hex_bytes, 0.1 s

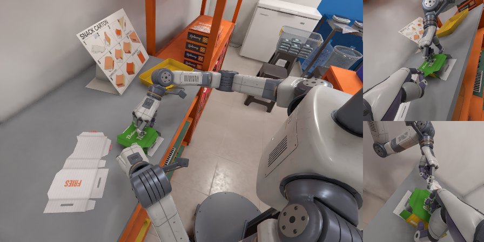R -77 550 446, -8 98 -20, -41 -21 -89, 29, tips 16 16 107, 16 77 108, 6 44 74, -10 40 66, -21 39 60. L -89 538 294, -13 97 22, 51 26 -82, 0, tips 33 -78 95, 29 -109 122, 6 -41 64, -10 -37 59, -22 -37 54. Base. Camera 579, 8 72 68, 99 -11 0

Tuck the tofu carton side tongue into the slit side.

800800800800800800B228008008008008008008008008008008008008008008007EE7F180C800800800FFF800800800800800800800800800800800800800800800800800800
